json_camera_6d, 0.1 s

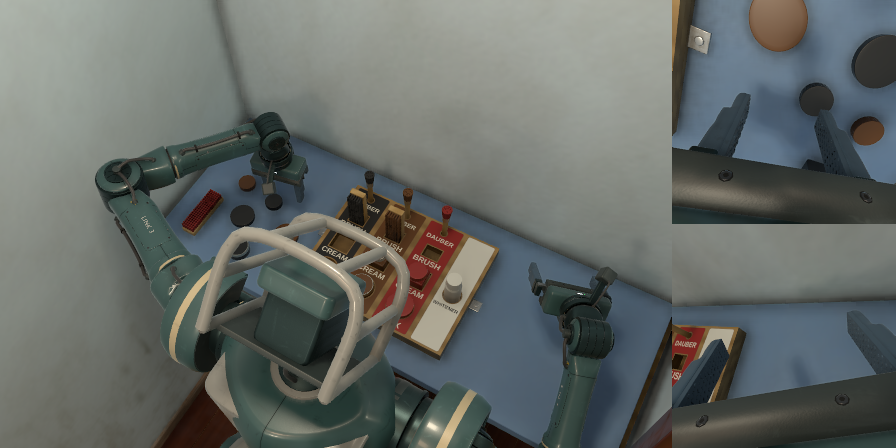R 435 100 1373, 8 -42 90, 98 22 1, 110. L -112 -70 1590, 8 53 84, -93 -27 25, 61. Base. Camera 1369, -7 -53 -84
{"right": {"position": [0.435, 0.100, 1.373], "rotation": [0.200, -0.881, -0.428, 0.976, 0.217, 0.011], "gripper": 0.110}, "left": {"position": [-0.112, -0.070, 1.590], "rotation": [-0.361, 0.804, -0.473, -0.929, -0.268, 0.254], "gripper": 0.061}, "base": [0.000, 0.000, 0.000]}

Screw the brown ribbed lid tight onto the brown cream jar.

{"right": {"position": [0.435, 0.100, 1.373], "rotation": [0.200, -0.881, -0.428, 0.976, 0.217, 0.011], "gripper": 0.110}, "left": {"position": [-0.151, -0.092, 1.612], "rotation": [-0.328, 0.813, -0.480, -0.942, -0.244, 0.230], "gripper": 0.061}, "base": [0.000, 0.000, 0.000]}
